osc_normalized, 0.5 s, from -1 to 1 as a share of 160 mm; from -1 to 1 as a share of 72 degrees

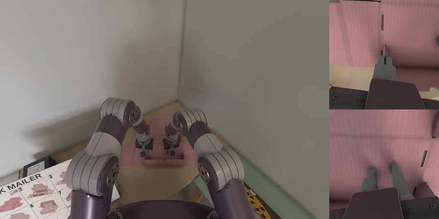R 474 -36 15, 0 0 -100, 23 -97 0, 30. L 437 113 68, -1 0 -100, -14 -99 1, 2. Base. Camera 21 2 823, 72 0 -69, 1 -100 0

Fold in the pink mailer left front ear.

[0.000, 0.000, 0.000, 0.000, 0.000, 0.000, 0.37, 0.002, 0.049, 0.000, 0.000, 0.001, 0.119, 1.00, 0.000, 0.000, 0.000]
